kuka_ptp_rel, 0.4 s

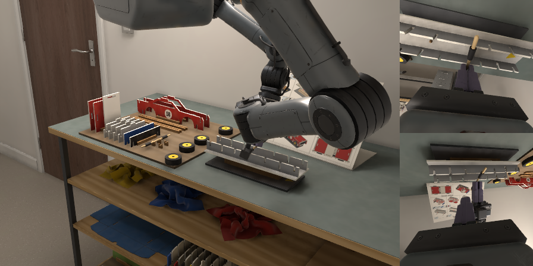R joints 21 45 -94 120 33 -34 28, 319 -19 181, 62 55 -56, -66 75 0, 0. L joints 67 20 -107 79 -65 7 -8, 362 73 111, -37 -16 -92, 40 -92 0, 5. Torso joints 751. Base. Camera -360 -893 610, 44 82 -37, 88 -47 0

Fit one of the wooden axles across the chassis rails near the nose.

R: PTP_REL {A1 -0.04, A2 -0.12, A3 -0.02, A4 -0.04, A5 0.06, A6 -0.03, A7 -0.05}
R: GRIP(0.4)
L: PTP_REL {A1 0.10, A2 -13.93, A3 -0.36, A4 -17.13, A5 -1.06, A6 3.83, A7 -1.86}
L: GRIP(0.3)
